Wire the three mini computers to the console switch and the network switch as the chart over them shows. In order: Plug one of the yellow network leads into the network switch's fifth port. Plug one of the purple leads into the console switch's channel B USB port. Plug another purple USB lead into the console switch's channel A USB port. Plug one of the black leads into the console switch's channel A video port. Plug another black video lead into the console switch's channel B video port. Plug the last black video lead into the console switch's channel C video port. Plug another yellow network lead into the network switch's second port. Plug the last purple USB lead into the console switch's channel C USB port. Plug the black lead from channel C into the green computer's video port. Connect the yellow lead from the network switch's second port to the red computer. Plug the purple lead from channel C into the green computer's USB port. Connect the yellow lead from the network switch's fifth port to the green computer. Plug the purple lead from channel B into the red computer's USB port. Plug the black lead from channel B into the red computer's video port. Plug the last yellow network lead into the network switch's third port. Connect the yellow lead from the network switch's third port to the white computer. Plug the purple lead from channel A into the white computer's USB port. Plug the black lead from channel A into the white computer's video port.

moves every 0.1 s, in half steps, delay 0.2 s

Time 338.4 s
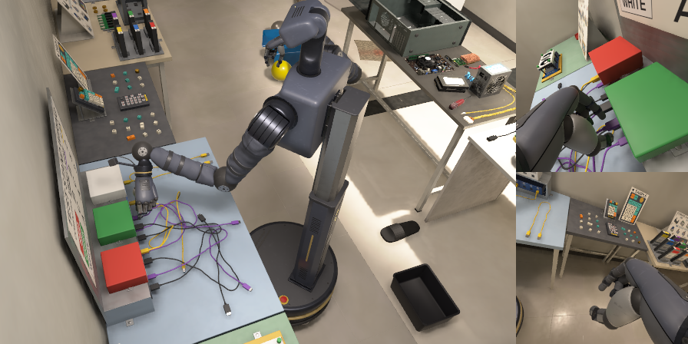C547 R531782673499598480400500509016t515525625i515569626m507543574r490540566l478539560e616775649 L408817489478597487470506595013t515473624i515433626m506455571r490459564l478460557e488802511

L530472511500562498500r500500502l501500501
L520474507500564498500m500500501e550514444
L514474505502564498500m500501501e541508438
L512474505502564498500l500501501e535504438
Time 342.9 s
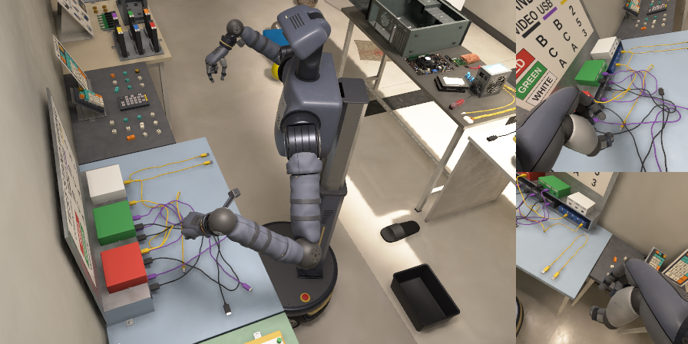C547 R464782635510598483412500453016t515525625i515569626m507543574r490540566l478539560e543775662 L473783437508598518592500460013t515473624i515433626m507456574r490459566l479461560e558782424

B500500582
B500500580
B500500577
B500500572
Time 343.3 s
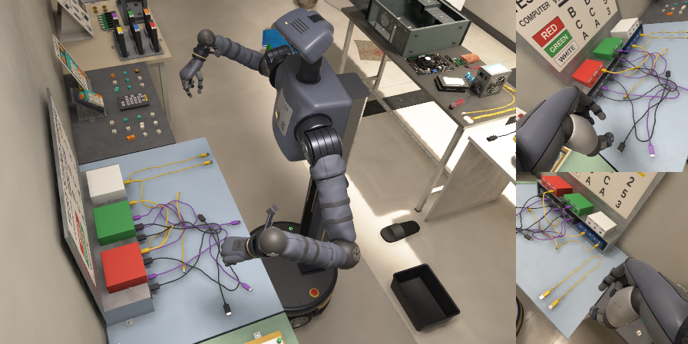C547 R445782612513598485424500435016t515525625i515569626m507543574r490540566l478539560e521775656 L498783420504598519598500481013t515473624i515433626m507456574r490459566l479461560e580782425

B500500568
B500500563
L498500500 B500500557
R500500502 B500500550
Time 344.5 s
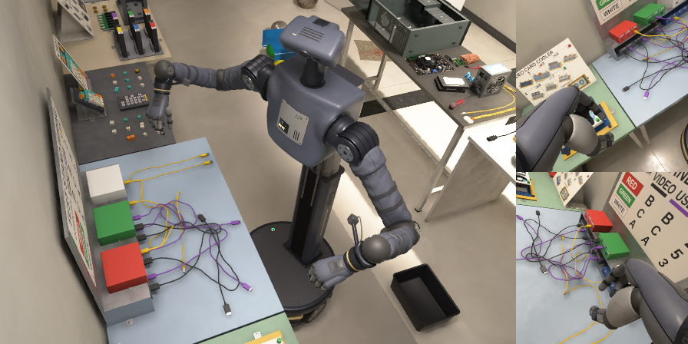C547 R426782557518598492459500409016t515525625i515569626m507543574r490540566l478539560e476775629 L555782406495598519597500525013t515473624i515433626m507456574r490459566l479461560e627782444

R500500502
hold
hold
hold
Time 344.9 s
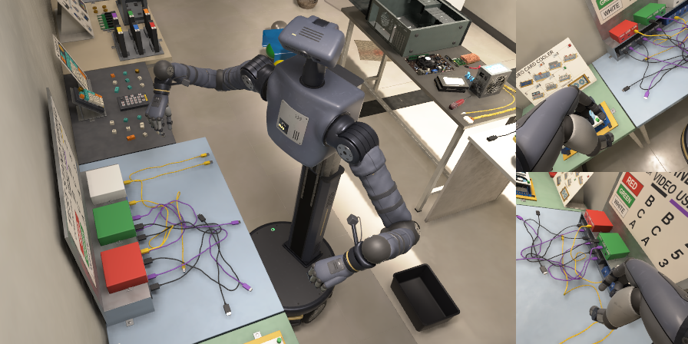C547 R426782557518598492459500409016t515525625i515569626m507543574r490540566l478539560e476775629 L555782405495598519597500525013t515473624i515433626m507456574r490459566l479461560e627782444

R505508482500506502500t500503500i500497500
R512518461500514502500t500505499i500496499
R520528443502520502500t501512497i501489497m500500498r500500498l501500498
R523534429502524504500t500503499i500497499m500500501r499500500l501500500
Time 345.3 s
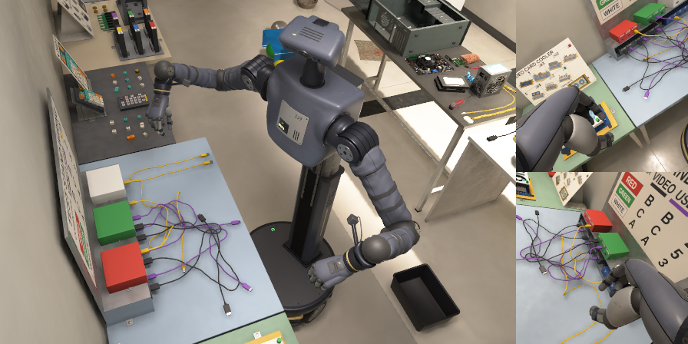C547 R427784554517598492456500410014t515526625i515568626m507543574r490540566l478539560e476776628 L555782406495598519597500525013t515473624i515433626m507456574r490459566l479461560e627782444

R528540413500530506500t501507499i501493499m500500499r500500498l500500498
R532546401500536508500t499495502i499504502m500501502r500500501l500500501e492538454
R534550394502538508500t500501500i500499500m500501500l500499500e489554428
R535550392502538508500t499495501i499504501m499500501l500500501e492564406
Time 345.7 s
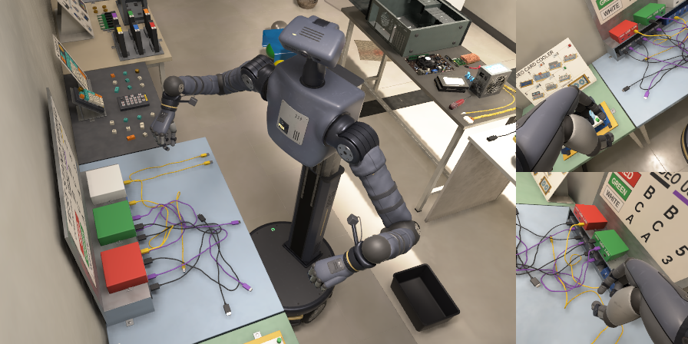C547 R432792538513599490439500420003t515534623i516560624m507543573r490540565l479539559e475781622 L555782406495598519597500525013t515473624i515433626m507456574r490459566l479461560e627782444

R535550390502538508500t500497500e501568390
R535550390502538506500e513566377
R533548392504538506500e525558371
R533550392506538506500i500501500e532548369
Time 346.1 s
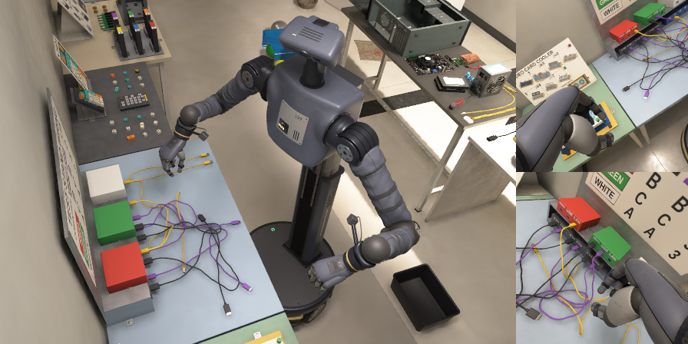C547 R439803514505599490420498441009t515530624i515564625m506543574r490540566l478539559e475795599 L555782405495598519597500525013t515473624i515433626m507456574r490459566l479461560e627782444

R533550392506536506500e537536372
R533550392504536506500e541524376
R534552394504536506500e543512380
R530556399506534506500e541500388
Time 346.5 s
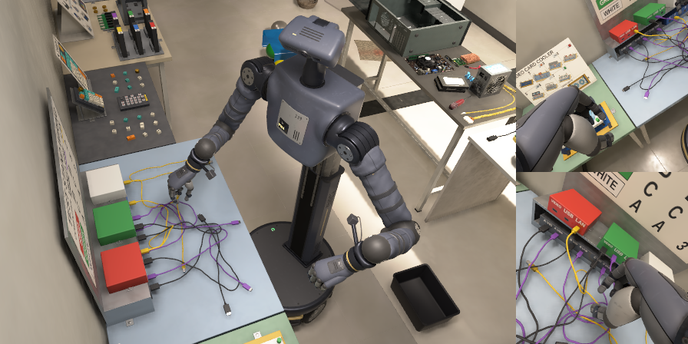C547 R446814491499600494406497465010t515529624i515564625m506543574r490540566l478539560e482803571 L555783405495598519597500525013t515473624i515433626m507456574r490459566l479461560e627782444

R513568419504526504500e530496417
R496580444502516502500e520496451
R485578471e509498480
R481568487500502500500e502498496
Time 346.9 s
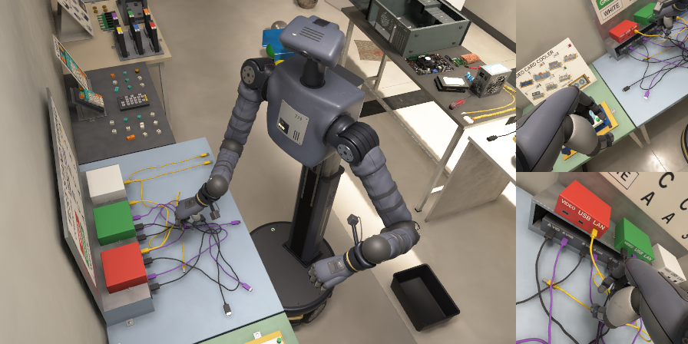C547 R450827471495600498401495487010t515529624i515564625m506543574r490540566l478539560e489803552 L555783405495598519597500525013t515473624i515433626m507456574r490459566l479461560e627782444

R484552497
R490534496498500500500
R494518498
hold
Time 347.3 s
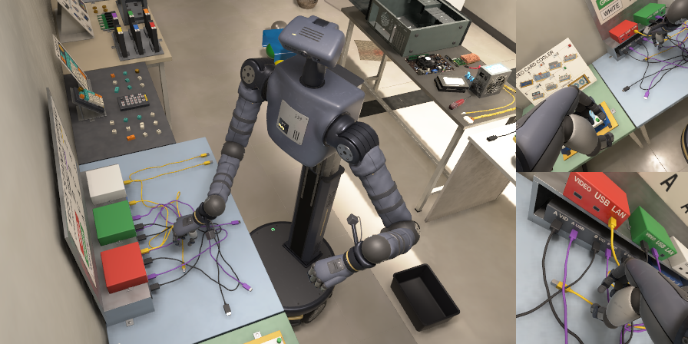C547 R447840468495600499401495488010t515529624i515564625m506543574r490540566l478539560e489803551 L555782406495598519597500525013t515473624i515433626m507456574r490459566l479461560e627782444

hold
hold
hold
R498508496502498498500t500502500i500499500
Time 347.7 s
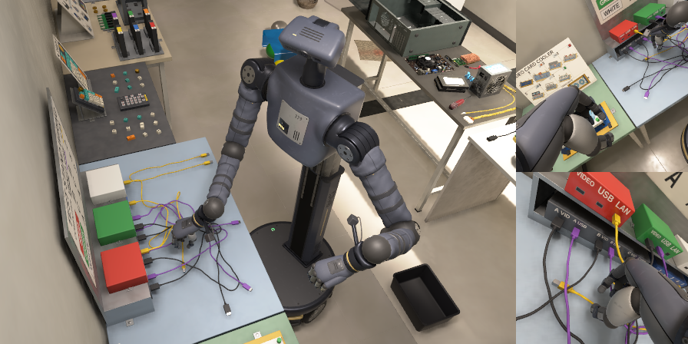C547 R447842467495600498401495488010t515529624i515564625m506543574r490540566l478539560e489803551 L555782405495598519597500525013t515473624i515433626m507456574r490459566l479461560e627782444

R496516490502498496500t500504499i500496499
R493522486502496496500t500502500i500499500
R491526484502496496500t500504499i500496499
R493526486502496496500t500499501i500501501
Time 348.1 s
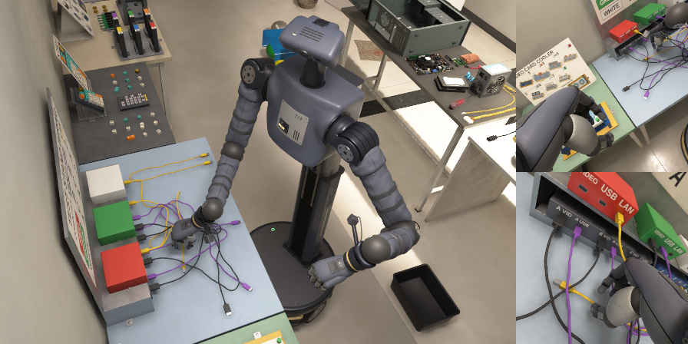C547 R446844467497600499401497488008t515530624i516563625m506543574r490540566l478539560e489802550 L555782405495598519597500525013t515473624i515433626m507456574r490459566l479461560e627782444

R496526490500498496500t500503499i500496499
R498524496500498498500t500497501i500502501
R500520500t500499500
R500512502t500498501
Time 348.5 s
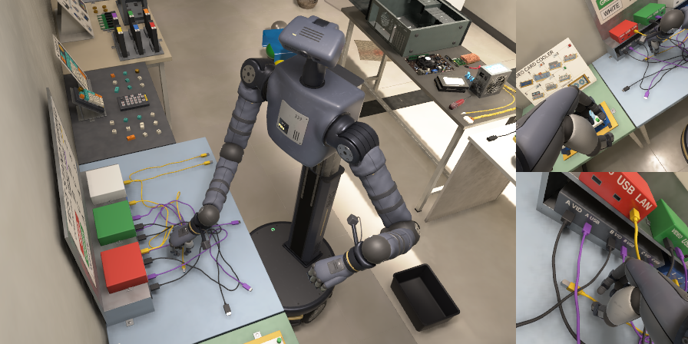C547 R445850464500600500401500485004t515533623i516560625m506543574r490540566l478539560e488801547 L555782405495598519597500525013t515473624i515433626m507456574r490459566l479461560e627782444

R500508502
Ri499501500
hold
hold
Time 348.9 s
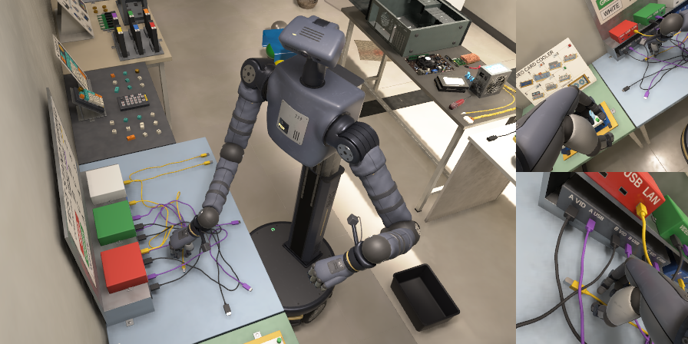C547 R445852464500600500401500484007t515531624i516562625m506543574r490540566l478539560e488801547 L555782406495598519597500525013t515473624i515433626m507456574r490459566l479461560e627782444

Rt500505500i500496500
R500506502
Ri501495500
Rt500505500i501494500
R502506502t500504500i501494500
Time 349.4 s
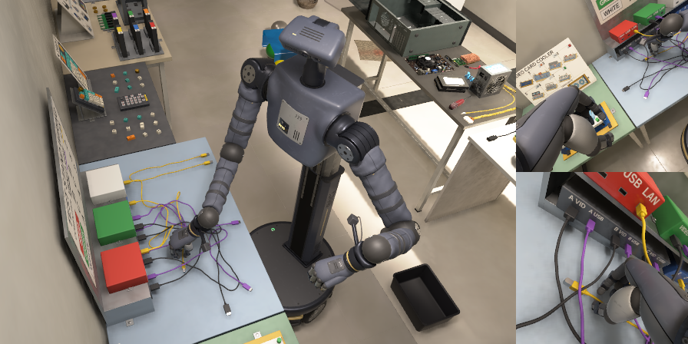C547 R444852464499600500401499484001t515535624i516560626m506543574r490540566l478539560e488801547 L555782406495598519597500525013t515473624i515433626m507456574r490459566l479461560e627782444

Rt500504500i501493499
Rt500505500i501492499
Rt500505500i501492499
Rt500506500i501492498
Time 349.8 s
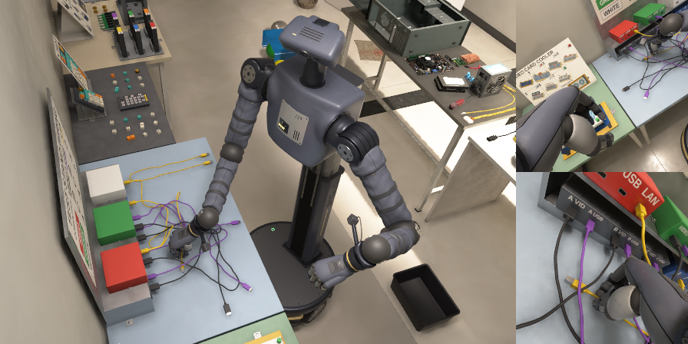C547 R444852464499600500401499484000t515539625i516556626m506543574r490540566l478539560e488801547 L555782406495598519597500525013t515473624i515433626m507456574r490459566l479461560e627782444

Ri501495499
Rt501507497i502491497
Rt501511495i502485495m501500497r500500497l501500498
Rt501514494i502482494
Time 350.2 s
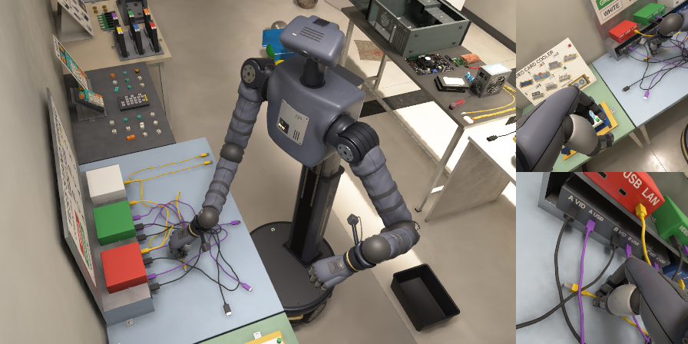C547 R445852463500600500401500484000t515541626i516556627m506543574r490540566l478539560e488801547 L555782406495598519597500525013t515473624i515433626m507456574r490459566l479461560e627782444

Rm500500497r500500497l501500497
R502506504502502500500m500500497r500500497
R502506510502504500500m500500497l501500498
R505506516500506500500m500500497r500500497l500500498
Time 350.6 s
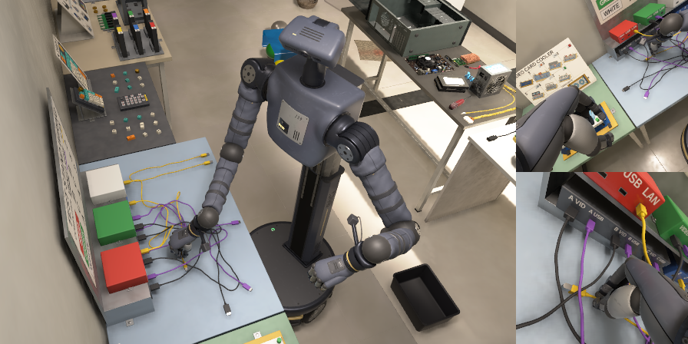C547 R445852464500600500401500485000t515539625i516553626m506543570r490540562l479539557e488801547 L555782405495598519597500525013t515473624i515433626m507456574r490459566l479461560e627782444

R505506522500508500500m500500497l500500498
R507506526502510500500m500500497r500501497l500500498
R509506532502512500500m500500497l500501498
R512506536500514500500m500500497r500501498l500501498
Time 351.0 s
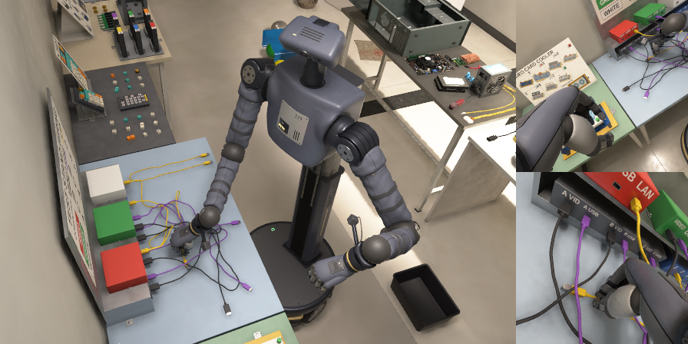C547 R445852466500600499401500489000t515539625i516553626m506543567r490540560l479539554e489802548 L555782405495598519597500525013t515473624i515433626m507456574r490459566l479461560e627782444

R514506537502514498500m500501498r500501498l500501498
R514506535502514498500e509508520
R513506529502512500500m500501499r499501499l500501499
R513506523502508500500m500501499r499501499
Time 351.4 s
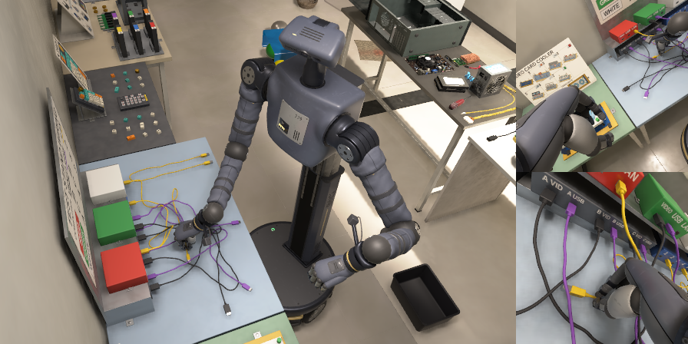C547 R448852474500600499400500500000t515539625i516553626m506544563r490541557l478541552e493804553 L555782405495598519597500525013t515473624i515433626m507456574r490459566l479461560e627782444

R511506520502506500500
R507506516r500501499
hold
R502506506502502500500
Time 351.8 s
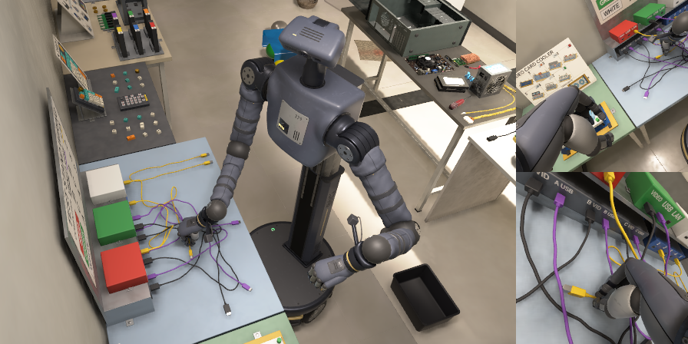C547 R450852477500600500400500505000t515539625i516553626m506545563r490542556l478542551e494805556 L555782405495598519597500525013t515473624i515433626m507456574r490459566l479461560e627782444

hold
hold
hold
R500500500500500500500
hold
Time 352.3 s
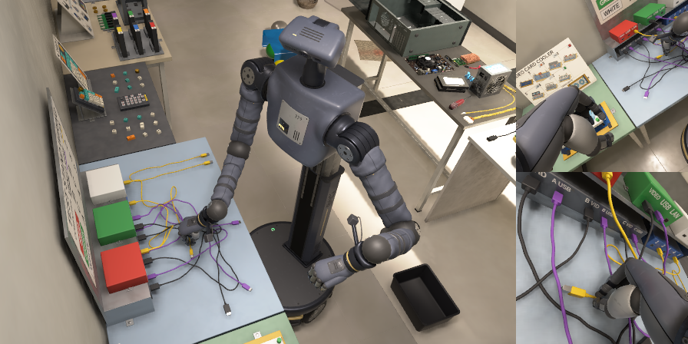C547 R451852477500600500400500506000t515539625i516553626m506545563r490543556l478542551e495805555 L555782405495598519597500525013t515473624i515433626m507456574r490459566l479461560e627782444

hold
hold
Rt502515495i503486495m500500501r500500501
Rt501506498i501495498m500499504r500499503l501499502
Rt500493499i499508500m500500507r500498508l500499503
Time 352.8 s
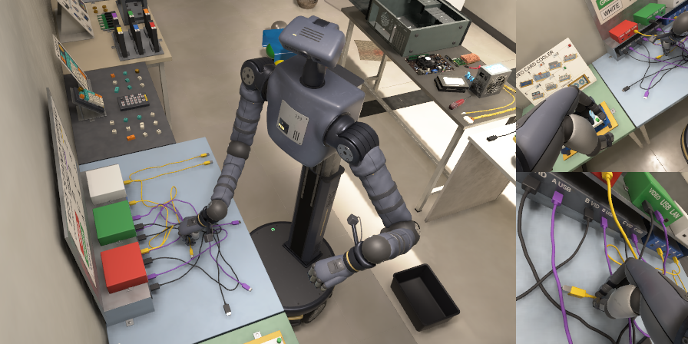C547 R451852477500600500400500506000t515539625i516554626m506545563r490543556l478542551e495805555 L555782405495598519597500525013t515473624i515433626m507456574r490459566l479461560e627782444

Rt500487499i498515500m500499509r500498505l501498507
Rt500486499i498515499m500498505l500499504
Rt500491500i499512498m500499504r500500502
Rt500497500m500500502r500500502l500500502
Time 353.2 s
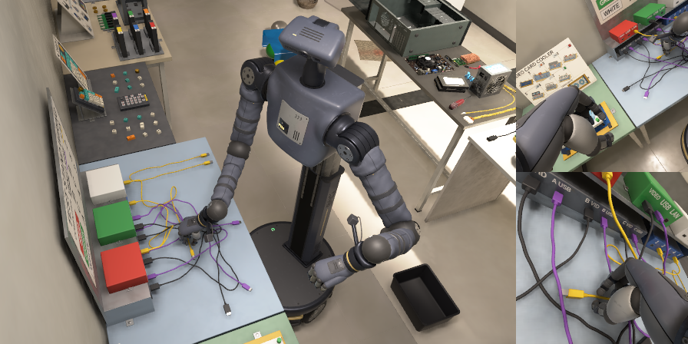C547 R451852477500600500400500506007t515531624i515563626m506544571r490541562l479540556e495805555 L555782405495598519597500525013t515473624i515433626m507456574r490459566l479461560e627782444

Ri500499500r500500502
R500498500i500497501m500500501r500500502
R500494502r500500502l501500501
R500490502
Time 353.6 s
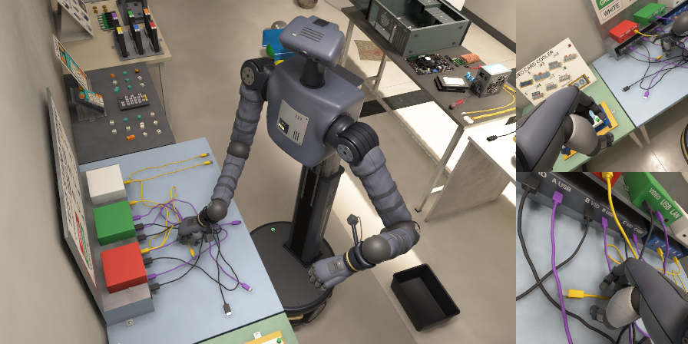C547 R451852477500600500400500506016t515526624i515569625m506543574r490540564l478539559e495805555 L555782405495598519597500525013t515473624i515433626m507456574r490459566l479461560e627782444

R500482500500498500500
R500474496498492500500
R500468494496482500500e469496519
R500466492494476500500e455494526
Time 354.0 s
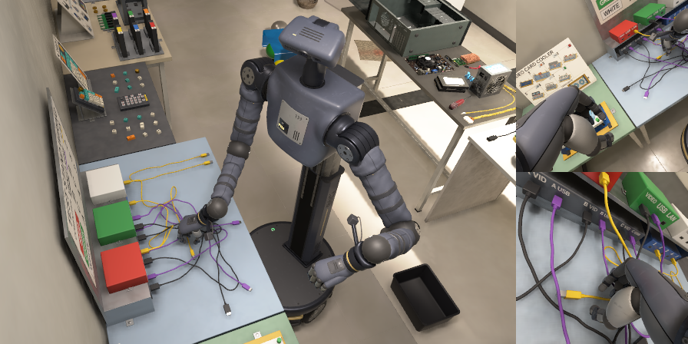C547 R451849477500600500400500504015t515526624i515568625m506543574r490540566l479539559e495805556 L555782405495598519597500525013t515473624i515433626m507456574r490459566l479461560e627782444

R498466492494476498500e459494524
R500470492496476498500e463492522
R500474494496480498500e463490518
R502480494496484498500e471492515
